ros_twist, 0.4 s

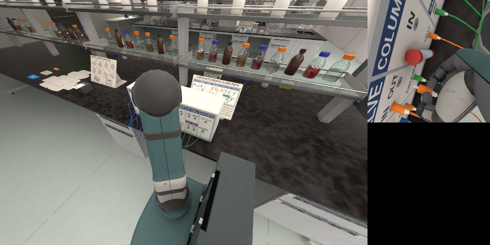R 343 -424 995, 71 -53 -46, -52 4 -85, 1, tips 17 35 106, 18 57 108, 7 45 63. Base. Head -66 46. Camera -27 99 1559, 29 -64 -72, -91 -41 0

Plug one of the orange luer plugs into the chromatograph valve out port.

twist: {linear: {x: 0.005, y: -0.042, z: -0.001}, angular: {x: 0.00, y: 0.05, z: 0.02}}
gripper: {position: 0.000}
thumb: {thumb_x: 0.000, thumb_y: 0.000, thumb_z: 0.000}
index: {index_x: 0.000, index_y: 0.000, index_z: 0.000}
middle: {middle_x: 0.000, middle_y: 0.000, middle_z: 0.000}
cmd_vel: {linear: {x: 0.000, y: 0.000}, angular: {z: 0.000}}
head: {pan: 0.00, tilt: 0.00}
